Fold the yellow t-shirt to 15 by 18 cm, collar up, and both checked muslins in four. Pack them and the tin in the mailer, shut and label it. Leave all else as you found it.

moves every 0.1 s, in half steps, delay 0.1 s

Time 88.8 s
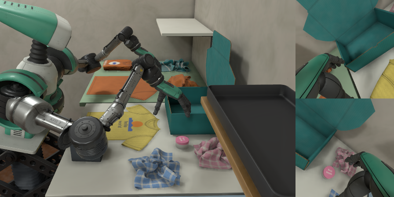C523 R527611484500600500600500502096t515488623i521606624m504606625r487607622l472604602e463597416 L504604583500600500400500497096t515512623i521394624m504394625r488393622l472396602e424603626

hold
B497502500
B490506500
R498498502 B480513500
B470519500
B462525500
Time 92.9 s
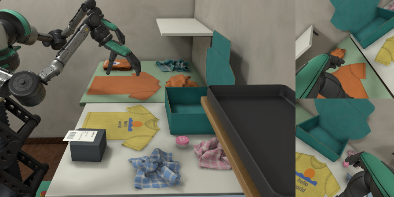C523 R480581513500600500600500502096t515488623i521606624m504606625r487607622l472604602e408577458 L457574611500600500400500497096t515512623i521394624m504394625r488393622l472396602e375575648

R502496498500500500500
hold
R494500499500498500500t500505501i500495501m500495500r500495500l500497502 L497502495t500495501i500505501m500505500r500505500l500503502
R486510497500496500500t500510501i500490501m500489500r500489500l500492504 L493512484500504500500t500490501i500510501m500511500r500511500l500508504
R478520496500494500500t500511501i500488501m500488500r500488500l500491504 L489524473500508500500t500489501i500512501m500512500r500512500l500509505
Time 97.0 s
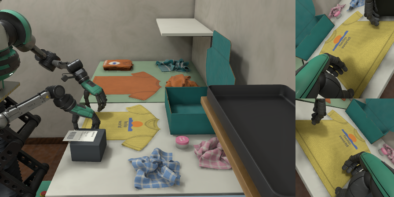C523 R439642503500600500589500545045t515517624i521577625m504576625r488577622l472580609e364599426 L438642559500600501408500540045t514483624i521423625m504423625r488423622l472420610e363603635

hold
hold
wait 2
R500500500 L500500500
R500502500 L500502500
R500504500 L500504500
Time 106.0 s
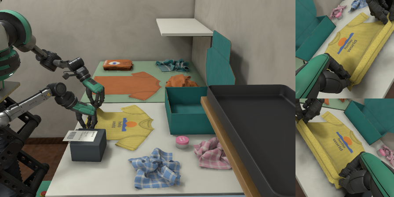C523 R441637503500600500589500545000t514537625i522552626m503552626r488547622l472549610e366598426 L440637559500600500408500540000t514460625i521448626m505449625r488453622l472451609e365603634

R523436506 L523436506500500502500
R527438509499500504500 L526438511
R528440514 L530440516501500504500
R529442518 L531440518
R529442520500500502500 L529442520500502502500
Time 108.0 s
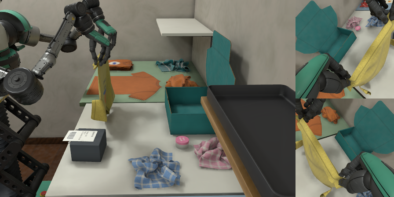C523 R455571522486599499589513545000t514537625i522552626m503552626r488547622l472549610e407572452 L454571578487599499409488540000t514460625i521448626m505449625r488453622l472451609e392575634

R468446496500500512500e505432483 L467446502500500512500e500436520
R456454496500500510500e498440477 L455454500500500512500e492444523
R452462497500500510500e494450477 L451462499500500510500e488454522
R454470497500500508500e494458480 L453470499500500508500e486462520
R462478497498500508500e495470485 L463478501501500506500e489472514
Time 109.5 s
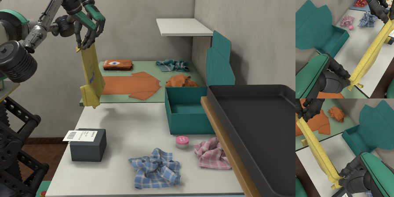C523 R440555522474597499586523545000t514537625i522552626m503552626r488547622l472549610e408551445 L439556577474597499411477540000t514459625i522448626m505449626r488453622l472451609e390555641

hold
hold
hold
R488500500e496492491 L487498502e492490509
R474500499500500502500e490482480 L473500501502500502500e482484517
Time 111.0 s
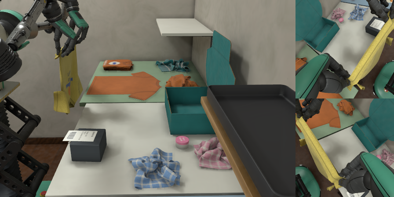C523 R419562521466594499584531544000t514537625i522552626m503552626r488547622l472549610e401546435 L418563577467594499413470540000t514459625i522448626m505449626r488453622l472451609e377552651

R496554499 L496556499
R500554500 L500554500
R512550500 L512550500
R525546499 L526544501
R539538499 L538538501
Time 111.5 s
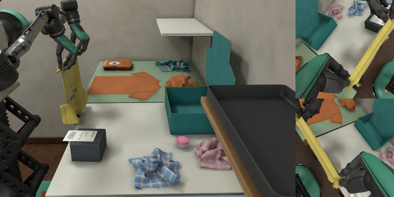C523 R419578522466594499584531544000t514537625i522552626m503552626r488547622l472549610e399553432 L418578577466594499413469540000t514459625i522448626m505449626r488453622l472451609e372556654

R547532501 L545532500
R546524503502500500500 L547524501
R542518502 L542518502500500500500
R535510501 L532510502
R525506499 L522506500
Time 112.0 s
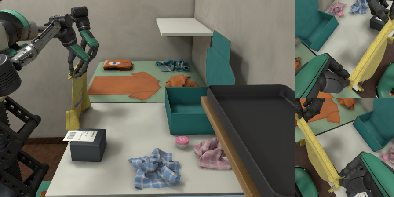C523 R429584522465594500584531545000t514537625i522552626m503552626r488547622l472549610e400557433 L428585577466594499414469540000t514459625i522448626m505449626r488453622l472451609e376560652

R513504498 L512504500
hold
R500500500
hold
hold
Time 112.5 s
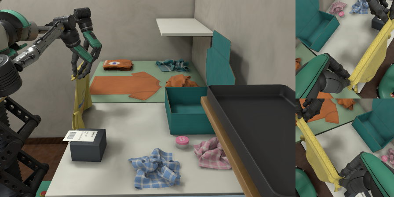C523 R433586522466594500584531545000t514537625i522552626m503552626r488547622l472549610e401557434 L431586577466594499414469540000t514459625i522448626m505449626r488453622l472451609e377561650

hold
B504502500
B511505500
L502500502 B521509500
B528512500
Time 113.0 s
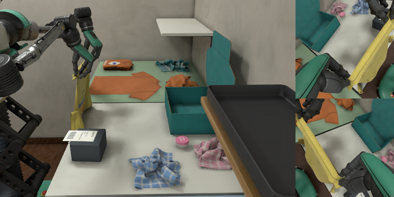C523 R434585523466594500584530545000t514537625i522552626m503552626r488547622l472549610e402557435 L433585578467594500413469540000t514459625i522448626m505449626r488453622l472451609e379561651

B533514500
B534515500
B531514500
B526511500
B518508500
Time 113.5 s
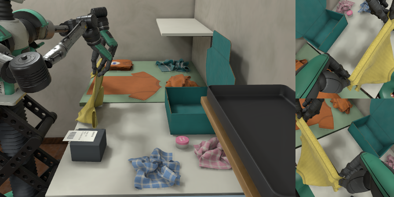C523 R452586531465594500584531545000t514537625i522552626m503552626r488547622l472549610e418557442 L451586587466594499414469540000t514459625i522448626m505449626r488453622l472451609e395561659

B509504500
hold
hold
hold
hold
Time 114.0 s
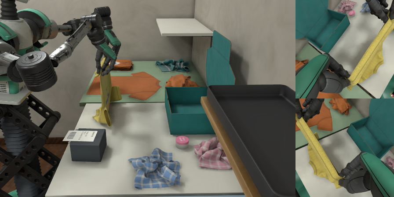C523 R455585532466594500584531545000t514537625i522552626m503552626r488547622l472549610e423557445 L453585588466594499414469540000t514459625i522448626m505449626r488453622l472451609e400561661

hold
hold
hold
hold
hold
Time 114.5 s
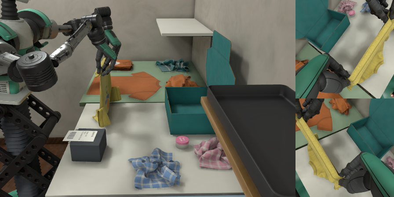C523 R455586532466594500584531545000t514537625i522552626m503552626r488547622l472549610e423557445 L454586588466594499414469540000t514459625i522448626m505449626r488453622l472451609e400561661

hold
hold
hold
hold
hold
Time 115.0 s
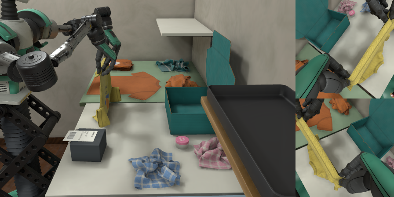C523 R455586532466594500584531545000t514537625i522552626m503552626r488547622l472549610e423557445 L454586588466594499414469540000t514459625i522448626m505449626r488453622l472451609e400561661

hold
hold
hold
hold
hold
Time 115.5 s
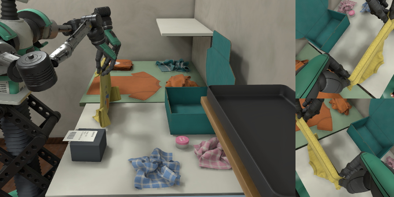C523 R455586532466594500584531545000t514537625i522552626m503552626r488547622l472549610e423557445 L454586588466594499414469540000t514459625i522448626m505449626r488453622l472451609e400561661

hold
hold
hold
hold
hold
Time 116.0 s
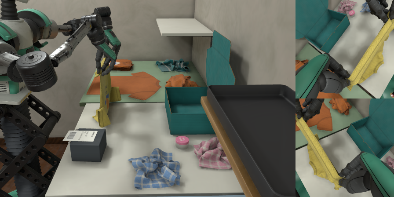C523 R455586532466594500584531545000t514537625i522552626m503552626r488547622l472549610e423557445 L454586588466594499414469540000t514459625i522448626m505449626r488453622l472451609e400561661

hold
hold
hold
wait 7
L500500500
R497508495 L497508495
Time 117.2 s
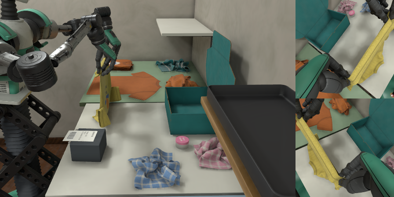C523 R455586532466594500584531545000t514537625i522552626m503552626r488547622l472549610e423557445 L454586588466594499414469540000t514459625i522448626m505449626r488453622l472451609e400561661

R496520491 L494518491
R494530487 L492528486
R495536483 L493536484
R495542483 L495540483
R499542484 L499542484
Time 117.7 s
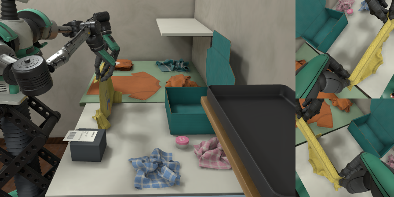C523 R454592529466594499584531545000t514537625i522552626m503552626r488547622l472549610e420560442 L452592585466594500414469540000t514459625i522448626m505449626r488453622l472451609e400563661

R503542484 L503542484
R509542485500500502500 L509540485498500502500
R517540487 L516540489
R525536488500500502500 L524536490500500502500
R531532490 L528534491
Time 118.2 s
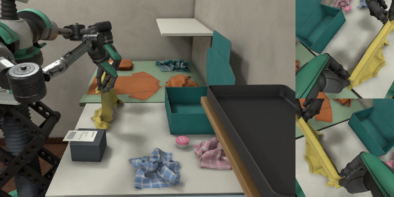C523 R456603526465594499584532545000t514537625i522552626m503552626r488547622l472549610e417564439 L455603581465594499414468540000t514459625i522448626m505449626r488453622l472451609e401567659

R532530492500500502500 L532530492500500502500
R536526495 L536526493
R538524495 L538524495
R535520497500500500500 L535520497500500500500
R531516498 L533516498
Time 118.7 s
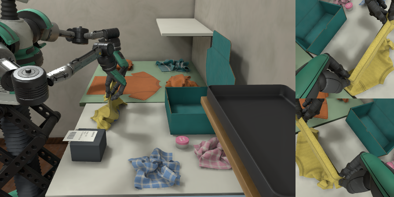C523 R464610524463593499583533545000t514537625i522552626m503552626r488547622l472549610e418567441 L463610579463593499415467540000t514459625i521448626m505449626r488453622l472451609e406571654

R525512499500500502500 L527512499500500500500
R519508498 L518508499
R510504500 L508504500
Re500492498
hold
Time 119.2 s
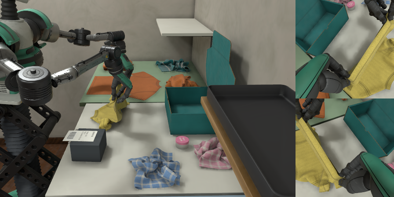C523 R470613523462593499583534545000t514537625i522552626m503552626r488547622l472549610e420568444 L469613579463593499415466540000t514459625i521448626m505449626r488453622l472451609e409573651

hold
hold
hold
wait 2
R498484500500500498500 L500484500
R496468499 L498468502500500498500
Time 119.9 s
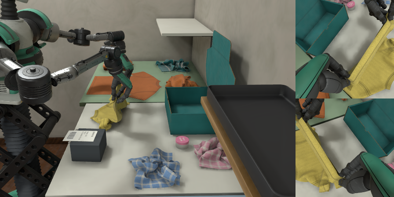C523 R470613524462593499583534545000t514537625i522552626m503552626r488547622l472549610e420567443 L469613579463593499415466540000t514459625i521448626m505449626r488453622l472451609e409572651

R494450499501500496500 L496448501
R492440500499500496500 L491440502501500496500
R489434502499500496500 L487434502501500496500e503472507
R487434502499500496500 L487434502501500496500e502470509
R484434499 L485434501501500496500
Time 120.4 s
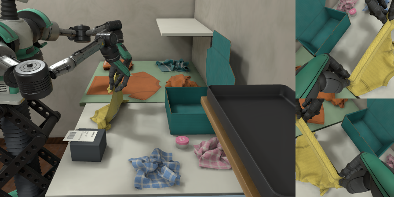C523 R469599524466594499584531544000t514537625i522552626m503552626r488547622l472549610e420563442 L467599579466594499414469540000t514459625i521448626m505449626r488453622l472451609e409568652

R484434499501500496500 L484436501501500496500
R484434501501500496500 L483434503501500496500
R482436501 L481436502501500496500
R477438502498500498500 L479436502
R475438501e502466500 L475438503500502498500
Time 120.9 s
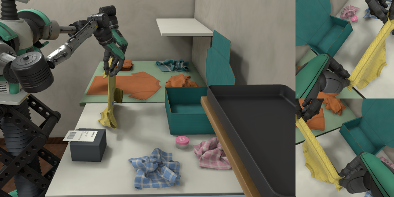C523 R464582524469595500585528544000t514537625i522552626m503552626r488547622l472549610e421557442 L463582579470595499412472539000t514459625i522448626m505449626r488453622l472451609e410562653

R473440501500500498500 L473440503
R469440500500500498500 L469440502500500498500
R465442501 L467442502
R465444501498498498500 L465444503500500498500
R467450502 L465450501
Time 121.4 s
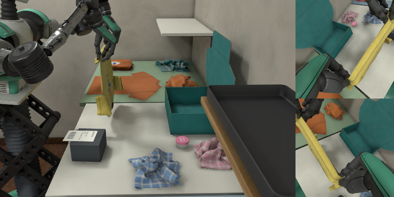C523 R457567525471596500586526544000t514537625i522552626m503552626r488547622l472549610e421550442 L455567580471596499412474540000t514459625i522448626m505449626r488453622l472451609e410556654

R467456500 L469456502
R474464499500500500500 L475464501500500500500
R482476501 L482474501
R490486500 L490488500
hold
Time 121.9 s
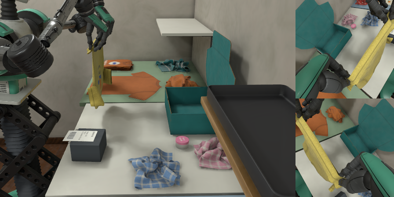C523 R450557525473596499586525545000t514537625i522552626m503552626r488547622l472549610e421545442 L449557580472596499412475540000t514459625i522448626m505449626r488453622l472451609e410552654

hold
hold
hold
B498499500
R500500500 B488497500
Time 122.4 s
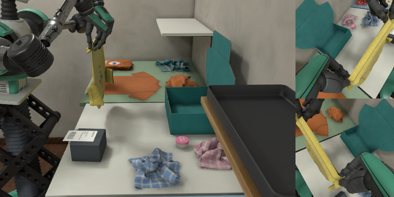C523 R450557525472596499586525545000t514537625i522552626m503552626r488547622l472549610e421545443 L449557580472596499412475540000t514459625i522448626m505449626r488453622l472451609e410552654

L498498500 B473493500
L490494498500500498500 B458490500
B448487500
B444487500
B447487500
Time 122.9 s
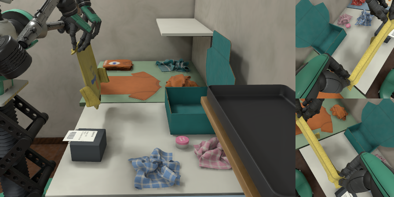C523 R432557520472596499586525545000t514537625i522552626m503552626r488547622l472549610e406545438 L430557575472596499412475540000t514459625i522448626m505449626r488453622l472451609e395552650

B455489499
B469492499
B485496500
hold
hold
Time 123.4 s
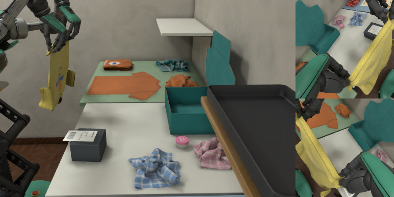C523 R413557515473596499586524545000t514537625i522552626m503552626r488547622l472549610e386545433 L412556570473596499412476540000t514459625i522448626m505449626r488453622l472451609e375552644

hold
hold
hold
hold
hold
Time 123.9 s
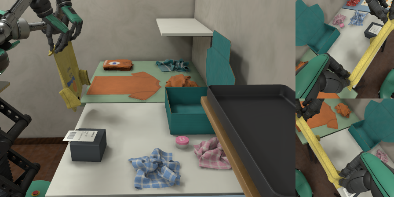C523 R415557515472596499586525545000t514537625i522552626m503552626r488547622l472549610e386545433 L414557571472596499412475540000t514459625i522448626m505449626r488453622l472451609e375552645

hold
hold
hold
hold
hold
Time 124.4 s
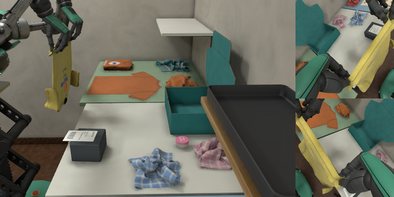C523 R415557515472596499586525545000t514537625i522552626m503552626r488547622l472549610e386545433 L414557571472596499412475540000t514459625i522448626m505449626r488453622l472451609e375552644

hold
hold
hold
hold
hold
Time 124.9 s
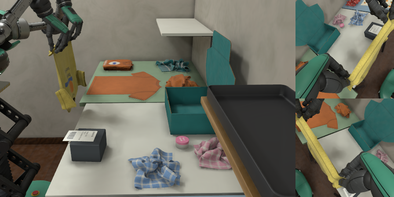C523 R415557515472596499586525545000t514537625i522552626m503552626r488547622l472549610e386545433 L414557571472596499412475540000t514459625i522448626m505449626r488453622l472451609e375552644

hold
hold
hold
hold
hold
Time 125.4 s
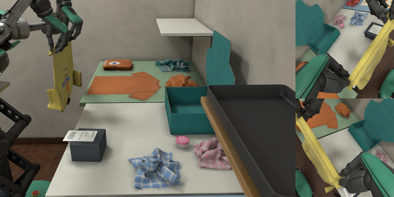C523 R415557515472596499586525545000t514537625i522552626m503552626r488547622l472549610e386545433 L414557571472596499412475540000t514459625i522448626m505449626r488453622l472451609e375552644

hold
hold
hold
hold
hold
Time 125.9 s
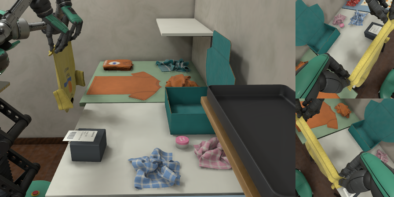C523 R415557515472596499586525545000t514537625i522552626m503552626r488547622l472549610e386545433 L413557571472596499412475540000t514459625i522448626m505449626r488453622l472451609e375552644

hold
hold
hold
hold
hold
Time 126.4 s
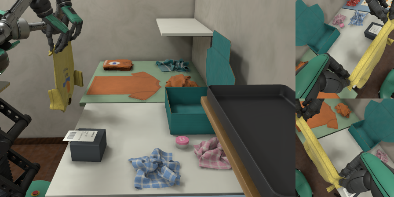C523 R415557515472596499586525545000t514537625i522552626m503552626r488547622l472549610e386545433 L413557571472596499412475540000t514459625i522448626m505449626r488453622l472451609e375552644

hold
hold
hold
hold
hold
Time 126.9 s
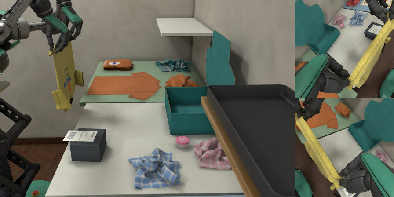C523 R415557515472596499586525545000t514537625i522552626m503552626r488547622l472549610e386545433 L413557571472596499412475540000t514459625i522448626m505449626r488453622l472451609e375552644

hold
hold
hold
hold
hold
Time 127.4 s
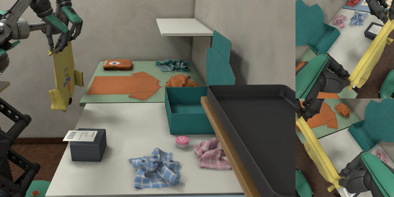C523 R415557515472596499586525545000t514537625i522552626m503552626r488547622l472549610e386545433 L413557571472596499412475540000t514459625i522448626m505449626r488453622l472451609e375552644

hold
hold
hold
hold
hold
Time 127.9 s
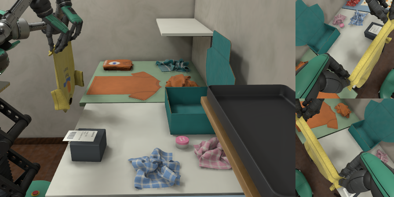C523 R415557515472596499586525545000t514537625i522552626m503552626r488547622l472549610e386545433 L413557571472596499412475540000t514459625i522448626m505449626r488453622l472451609e375552644

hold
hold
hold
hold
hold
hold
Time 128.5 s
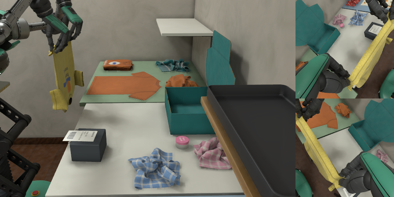C523 R415557515472596499586525545000t514537625i522552626m503552626r488547622l472549610e386545433 L413557571472596499412475540000t514459625i522448626m505449626r488453622l472451609e375552644

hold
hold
R499506506 L499506506
R497514514 L497512514
R496522522500500502500 L495520524500500502500
R495526527 L494526529
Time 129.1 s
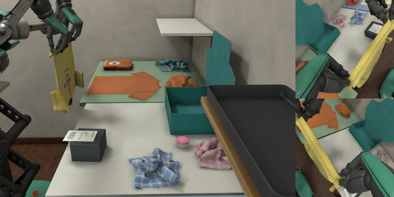C523 R415559517472596499586525545000t514537625i522552626m503552626r488547622l472549610e387546434 L413559572472596499412475540000t514459625i522448626m505449626r488453622l472451609e374552646

R495528527500500502500 L494532529500500502500
R495530526 L495532527
R495532524500500502500 L495532524500500502500
R498534522 L496534522
R499538518500500502500 L496536520500500502500
